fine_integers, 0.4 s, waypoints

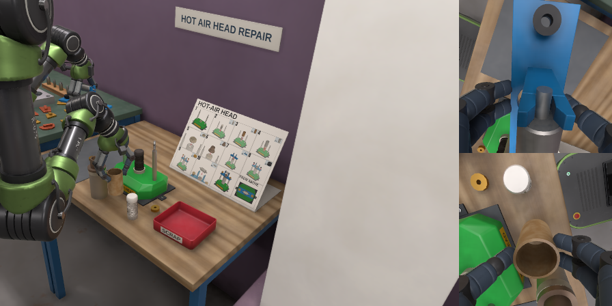R 392 -39 125, -1 0 -100, -98 21 1, 39, tips 0 -29 145, 12 27 146, -12 28 147. L 501 272 242, 0 0 -100, 94 35 0, 47, tips 0 33 145, 12 -31 146, -12 -31 146. Base. Camera -155 -822 706, 73 50 -46, 60 -79 10
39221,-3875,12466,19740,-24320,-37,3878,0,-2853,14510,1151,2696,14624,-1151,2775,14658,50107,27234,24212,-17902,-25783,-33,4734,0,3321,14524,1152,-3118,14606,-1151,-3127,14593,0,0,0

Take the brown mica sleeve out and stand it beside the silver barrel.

39096,-3960,7119,19756,-24345,-52,2380,0,-2080,14327,1152,1979,14449,-1152,2072,14560,50059,27242,24432,-17907,-25791,-33,3220,0,478,13692,1152,-804,13858,-1151,-812,13840,19,13,4
